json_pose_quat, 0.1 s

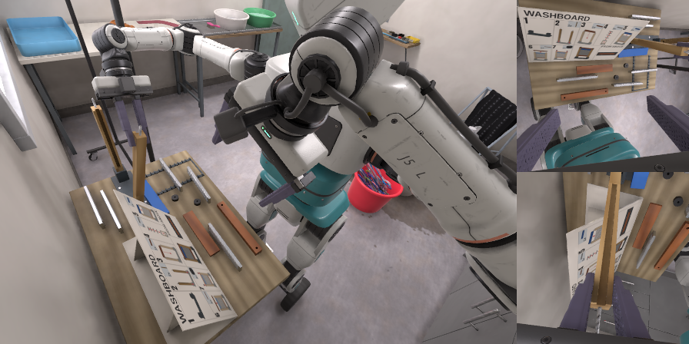R 421 -307 375, 17 59 -79, -98 7 -16, 25. L 373 50 530, -9 -43 -90, 5 -90 42, 128. Base. Camera 596 261 832, -55 -44 -71, -71 69 13
{"right": {"position": [0.421, -0.307, 0.375], "rotation": [0.284, -0.662, 0.674, 0.161], "gripper": 0.025}, "left": {"position": [0.373, 0.050, 0.530], "rotation": [0.219, 0.974, 0.016, -0.048], "gripper": 0.128}, "base": [0.000, 0.000, 0.000]}

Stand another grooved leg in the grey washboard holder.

{"right": {"position": [0.421, -0.307, 0.368], "rotation": [0.283, -0.663, 0.674, 0.163], "gripper": 0.000}, "left": {"position": [0.374, 0.050, 0.530]}}
